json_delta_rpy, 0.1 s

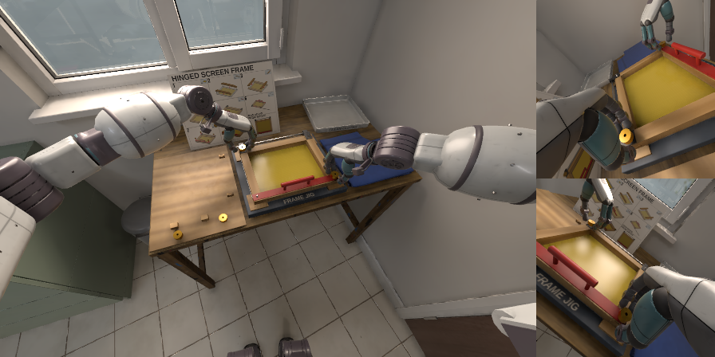R 583 -309 79, -1 -1 -100, 96 29 -1, 35, tips 22 30 153, 34 85 154, 9 85 154. L 768 19 78, 0 0 -100, -27 96 0, 34, tips 22 -31 153, 34 -87 154, 9 -85 154. Base. Head -8 54. Camera 184 -10 642, 59 -8 -80, -13 -99 0

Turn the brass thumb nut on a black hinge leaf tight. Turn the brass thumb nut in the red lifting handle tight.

{"right": {"rotation": {"roll": -0.1, "pitch": -0.1, "yaw": 6.1}, "grip": 0.30}, "left": {"rotation": {"roll": 0.1, "pitch": 0.2, "yaw": 5.9}}}
